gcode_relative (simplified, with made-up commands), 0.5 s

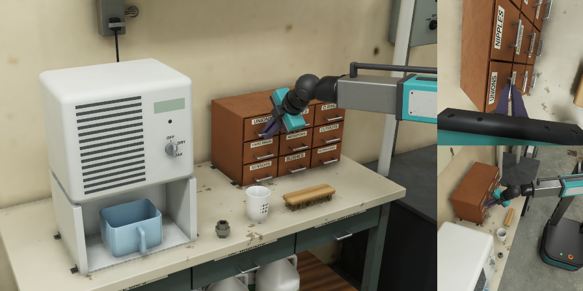R 300 -785 189, 0 -67 -74, 0 74 -67, 8. Camera 1190 466 804, -46 -80 -40, -87 49 1

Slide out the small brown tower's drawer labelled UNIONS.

G91 G1 X0.0 Y59.9 Z0.2 A1.7 B0.3 C0.1 S0.0
